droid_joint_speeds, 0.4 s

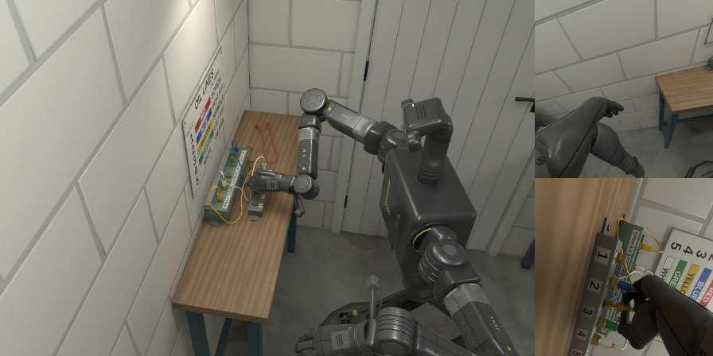R joints 96 52 -124 129 6 -106 50, 452 -346 69, 26 -89 -38, 96 25 8, 0, tips 14 36 106, 19 58 107, 6 45 62, -10 43 55, -22 42 51. L joints 99 99 -65 115 107 -77 26, 346 403 256, 0 -35 -94, -100 0 0, 96, tips 15 12 123, 21 -106 124, 4 -106 125, -13 -107 122, -28 -104 102. Torso joints 283. Base. Camera 522 955 1296, -6 -73 -69, -100 8 0

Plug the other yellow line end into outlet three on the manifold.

[0.04, 0.01, 0.03, 0.03, 0.04, -0.01, -0.04, 1.00, 0.000, 0.000, 0.000, 0.000, 0.000, 0.000, 0.000, 0.000, 0.000, 0.000, 0.000, 0.000, 0.000, 0.000, 0.000, 0.00, 0.00, 0.00, 0.00, 0.00, 0.00, 0.00, 0.00, 0.000, 0.000, 0.000, 0.000, 0.000, 0.000, 0.000, 0.000, 0.000, 0.000, 0.000, 0.000, 0.000, 0.000, 0.000, 0.000, 0.000, 0.000, 0.000]
